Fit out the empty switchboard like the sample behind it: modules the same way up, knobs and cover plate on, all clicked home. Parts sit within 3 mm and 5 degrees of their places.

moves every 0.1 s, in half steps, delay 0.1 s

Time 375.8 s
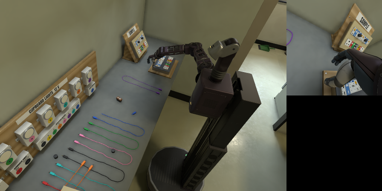C544 R545725591500600500439500579046t513510604i520568606m505569605r492534555l482532550e618656550

hold
hold
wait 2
B500501502
B501504508
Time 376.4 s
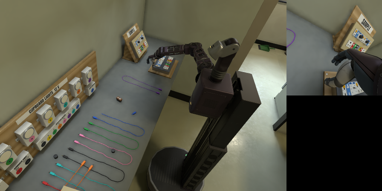C544 R544725591500600500439500579046t513510604i520568606m505569605r492534555l482532550e618656550

B503508516
B504512525
B505516533
B506520542
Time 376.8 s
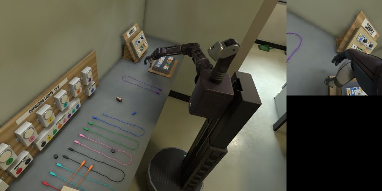C544 R531725581500600500434500575046t513510604i520568606m505569605r492534555l482532550e607656545

B508523549
B509527557
B509530563
B509532567
